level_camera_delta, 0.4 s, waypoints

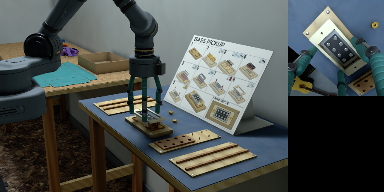R -1 439 1170, 0 100 0, 87 0 50, 87. Base. Camera 493, 0 31 95, 100 1 0

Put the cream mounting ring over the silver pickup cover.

R500509500500500500497 B500500500
